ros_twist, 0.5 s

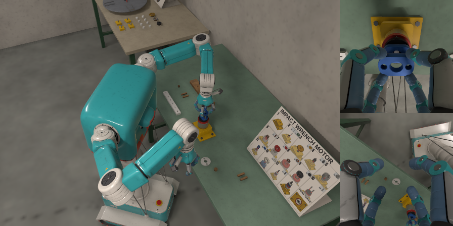R 399 -301 333, 0 0 -100, -56 83 0, 51, tips 0 -32 123, 33 0 123, 0 32 123, -33 0 123. L 390 169 160, 0 0 -100, 100 -8 0, 41, tips 0 27 123, 27 0 123, 0 -27 123, -27 0 123. Base. Camera 539 -932 1329, -20 65 -73, 96 28 -2

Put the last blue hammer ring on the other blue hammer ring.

right_twist: {linear: {x: -0.002, y: -0.001, z: 0.000}, angular: {x: 0.00, y: 0.00, z: 0.00}}
right_gripper: {position: 0.051}
right_thumb: {thumb_x: 0.000, thumb_y: 0.000, thumb_z: 0.000}
right_index: {index_x: 0.000, index_y: 0.000, index_z: 0.000}
right_middle: {middle_x: 0.000, middle_y: 0.000, middle_z: 0.000}
right_ring: {ring_x: 0.000, ring_y: 0.000, ring_z: 0.000}
left_twist: {linear: {x: -0.001, y: -0.003, z: -0.025}, angular: {x: 0.02, y: 0.00, z: -0.02}}
left_gripper: {position: 0.026}
left_thumb: {thumb_x: 0.000, thumb_y: 0.000, thumb_z: 0.000}
left_index: {index_x: 0.000, index_y: 0.000, index_z: 0.000}
left_middle: {middle_x: 0.000, middle_y: 0.000, middle_z: 0.000}
left_ring: {ring_x: 0.000, ring_y: 0.000, ring_z: 0.000}
cmd_vel: {linear: {x: 0.000, y: 0.000}, angular: {z: 0.000}}
